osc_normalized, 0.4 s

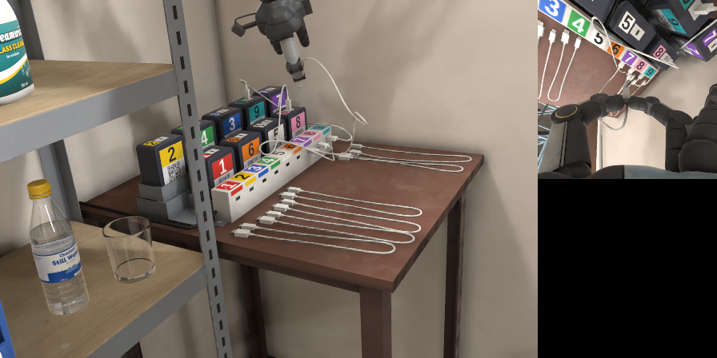R 678 -299 229, -11 -30 -95, 44 -87 23, 4, tips 0 -17 157, 30 127 155, 0 11 160, -30 126 156. Base. Camera 191 823 484, 43 -82 -37, -90 -43 -9

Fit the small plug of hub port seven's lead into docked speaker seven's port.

[0.175, -0.286, 0.058, -0.053, 0.157, 0.415, 1.00, 0.000, 0.000, 0.000, 0.000, 0.000, 0.000, 0.000, 0.000, 0.000, 0.000, 0.000, 0.000, 0.000, 0.000, 0.000]
